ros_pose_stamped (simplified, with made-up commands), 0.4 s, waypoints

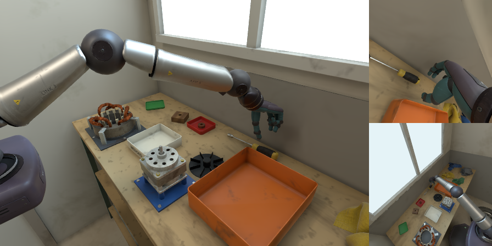R 792 -287 953, 4 -23 -97, 99 -12 7, 52, tips 15 13 124, 24 80 125, 6 80 125, -10 40 66, -22 39 60. Base. Camera 214 -590 1360, 52 69 -51, 78 -62 -5
pose: {position: {x: 0.7917, y: -0.2866, z: 0.9527}, orientation: {x: 0.745, y: 0.657, z: -0.060, w: 0.102}}
gripper: {position: 0.0521}
thumb: {thumb_x: 0.0155, thumb_y: 0.0130, thumb_z: 0.1243}
index: {index_x: 0.0236, index_y: 0.0797, index_z: 0.1253}
middle: {middle_x: 0.0057, middle_y: 0.0805, middle_z: 0.1255}
ring: {ring_x: -0.0096, ring_y: 0.0405, ring_z: 0.0661}
little: {little_x: -0.0216, little_y: 0.0391, little_z: 0.0595}
base: {forward: 0.0000, left: 0.0000, turn_left: 0.000}

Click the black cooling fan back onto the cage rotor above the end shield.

pose: {position: {x: 0.6428, y: -0.1873, z: 0.9519}, orientation: {x: 0.672, y: 0.741, z: -0.007, w: 0.015}}
thumb: {thumb_x: 0.0153, thumb_y: 0.0125, thumb_z: 0.1248}
index: {index_x: 0.0240, index_y: 0.0795, index_z: 0.1256}
middle: {middle_x: 0.0058, middle_y: 0.0802, middle_z: 0.1254}
little: {little_x: -0.0210, little_y: 0.0392, little_z: 0.0588}
base: {forward: 0.0001, left: 0.0000, turn_left: 0.000}
